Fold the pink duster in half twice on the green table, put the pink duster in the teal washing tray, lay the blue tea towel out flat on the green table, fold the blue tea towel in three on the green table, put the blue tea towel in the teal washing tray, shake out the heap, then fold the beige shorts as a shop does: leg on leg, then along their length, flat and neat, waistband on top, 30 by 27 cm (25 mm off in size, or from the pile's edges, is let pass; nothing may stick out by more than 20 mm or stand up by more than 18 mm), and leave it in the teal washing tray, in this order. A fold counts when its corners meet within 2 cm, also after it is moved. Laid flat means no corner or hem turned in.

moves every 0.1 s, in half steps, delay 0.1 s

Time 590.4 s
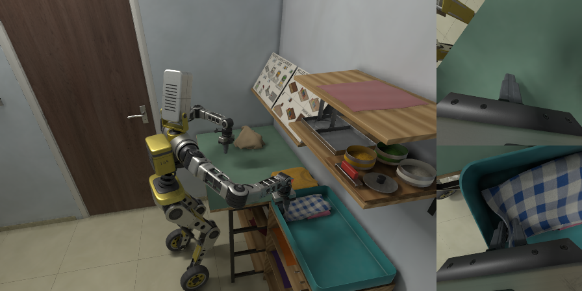C532 R576756482512599502598488516017e511687441 L502742604490599490569514571000e454687658

R505448502501500493500
R511444500502500490500
R516444502502500488500
R520444502503500488500
R526446500503500486500
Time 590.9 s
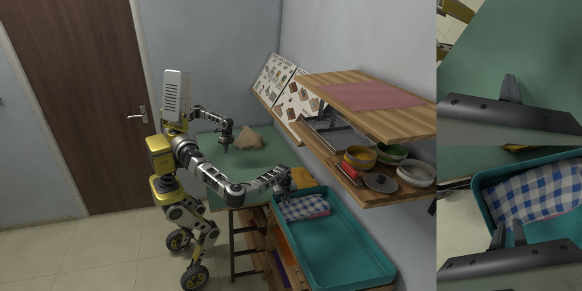C532 R578741482519598503597481516017e509684439 L502742604490599490569514571000e454687658

R529448496502500484500
R532452493503500481500
R536454489503500481500
R537462484503500486500
R533468486503500488500
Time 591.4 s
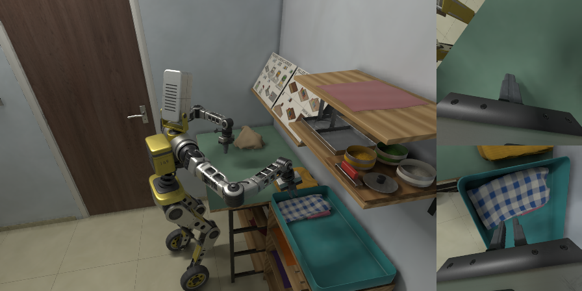C532 R587727480534594506593466515017e508682438 L502742604490599490569514571000e454687658

R526476489502500488500
R520484491500500491500
R511492495
R504498498
hold
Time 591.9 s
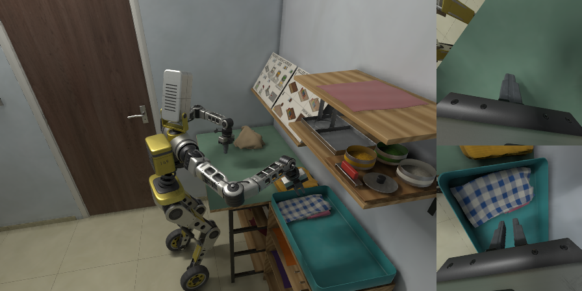C532 R593722478542591507589458515017e508682438 L502742604490599490569514571000e454687658

hold
hold
hold
R501502502
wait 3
R506500504498492501500e505494502
R512500508496484502497
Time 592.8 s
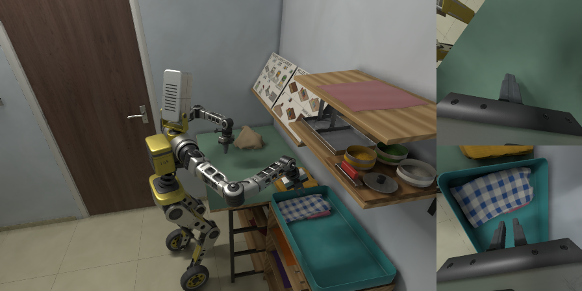C532 R593722478542591507589458515017e508682438 L502742604490599490569514571000e454687658

R519500514496478500500
R523500514494474501500
R526498515494468501500
R527500517494466501497
R527500517494466501500
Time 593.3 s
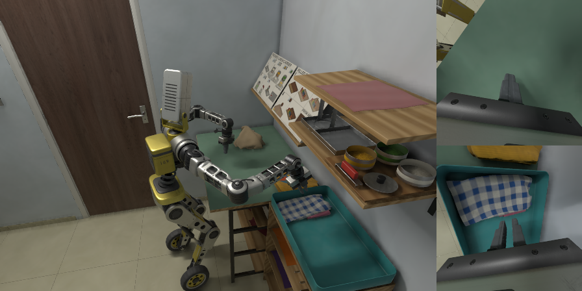C532 R598722481539591512584460536014e514682442 L502742604490599490569514571000e454687658

R526500515492466501500
R524500516491466500500
R522500515493466499500
R521500513491466500500
R521500513488466498503
